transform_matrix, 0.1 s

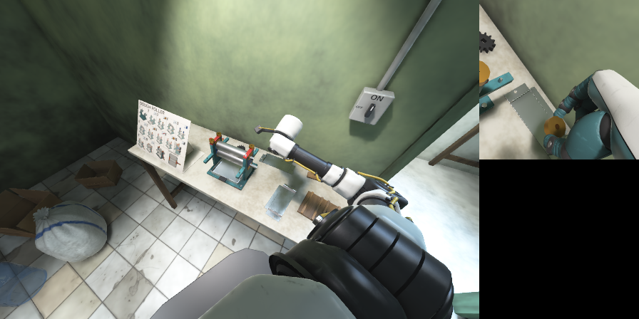R 423 -497 199, 0 -1 -100, 76 -65 0, 10, tips 14 30 125, 15 66 126, 6 45 63, -10 43 55, -22 42 51. Base. Head -34 47. Camera 56 -51 720, 56 -38 -73, -56 -83 0
matrix: 0.647 0.762 -0.004 0.423 0.762 -0.647 -0.012 -0.497 -0.011 0.005 -1.000 0.199; gripper: 0.010; thumb: 0.014 0.030 0.125; index: 0.015 0.066 0.126; middle: 0.006 0.045 0.063; ring: -0.010 0.043 0.055; little: -0.022 0.042 0.051
base: 0.000 0.000 0.000
head: -0.594 0.820

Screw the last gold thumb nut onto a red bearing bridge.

matrix: 0.505 0.863 -0.001 0.443 0.863 -0.505 -0.011 -0.453 -0.010 0.004 -1.000 0.229; gripper: 0.000; thumb: 0.015 0.042 0.121; index: 0.017 0.054 0.122; ring: -0.010 0.044 0.055
head: -0.592 0.819
